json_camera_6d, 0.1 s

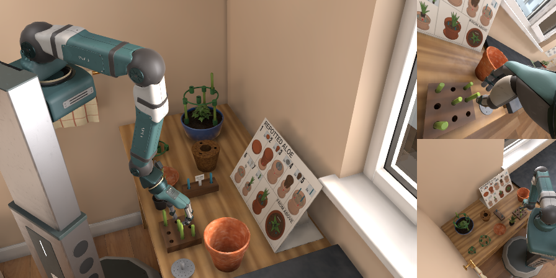R -95 265 1382, 4 80 59, 91 22 -35, 24, tips 15 27 125, 22 67 125, 4 66 126. Base. Camera 1164, -3 -80 -60
{"arm": {"position": [-0.095, 0.265, 1.382], "rotation": [0.411, -0.553, 0.725, 0.911, 0.218, -0.350], "gripper": 0.024, "thumb": [0.015, 0.027, 0.125], "index": [0.022, 0.067, 0.125], "middle": [0.004, 0.066, 0.126]}, "base": [0.000, 0.000, 0.000]}

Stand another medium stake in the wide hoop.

{"arm": {"position": [-0.094, 0.268, 1.384], "rotation": [0.410, -0.554, 0.724, 0.912, 0.217, -0.349], "gripper": 0.022, "thumb": [0.015, 0.030, 0.125], "index": [0.021, 0.064, 0.125], "middle": [0.004, 0.063, 0.126]}, "base": [0.000, 0.000, 0.000]}
